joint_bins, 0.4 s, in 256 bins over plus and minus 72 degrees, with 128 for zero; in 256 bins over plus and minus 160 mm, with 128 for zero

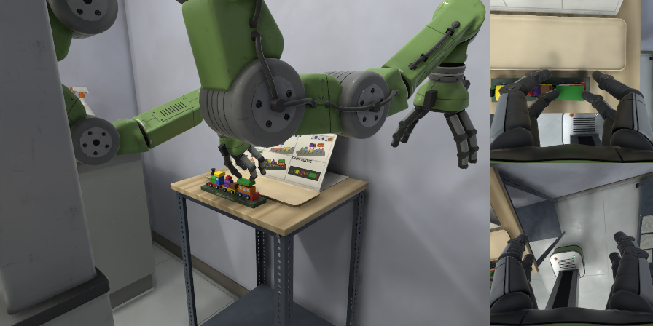R joints 13 12 60 48 126 150 -150, 591 -288 205, 14 9 -99, -19 -97 -12, 126, tips 18 -74 147, 18 74 147, -18 74 147, -18 -74 147. L joints -6 -47 71 82 151 94 -113, 478 157 89, 46 -4 -89, -3 -100 3, 62, tips 18 39 147, 18 -39 147, -18 -28 146, -18 25 145. Torso joints 777. Base. Camera -179 -492 389, 67 68 -28, 70 -71 -4

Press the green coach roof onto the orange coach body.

128 128 128 128 128 128 128 255 128 128 128 128 128 128 128 128 128 128 128 128 128 129 126 127 129 126 129 125 128 128 128 128 128 128 128 128 128 128 128 128 128 128 128 128
